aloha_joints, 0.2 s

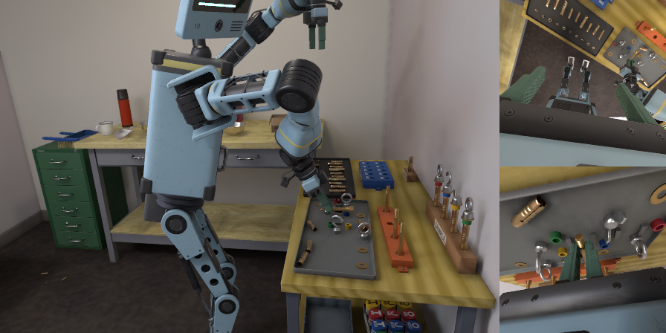R joints -59 137 30 130 33 -59 -54, 403 -284 53, 48 -13 -87, 27 96 0, 10. L joints 143 4 -93 55 124 -112 57, 453 26 536, 1 0 -100, 0 -100 0, 110. Torso joints 497. Base. Camera 71 -1334 558, 8 95 -31, 99 -10 -6
[2.499, 0.071, -1.629, 0.963, 2.168, -1.947, 0.987, 1.00, -1.023, 2.391, 0.520, 2.269, 0.574, -1.027, -0.940, 0.09, 0.497, 0.000, 0.000, 0.000]

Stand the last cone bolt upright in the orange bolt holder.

[2.498, 0.070, -1.630, 0.962, 2.168, -1.947, 0.986, 1.00, -0.899, 2.366, 0.514, 2.329, 0.674, -1.031, -1.003, 0.00, 0.497, 0.000, 0.000, 0.000]
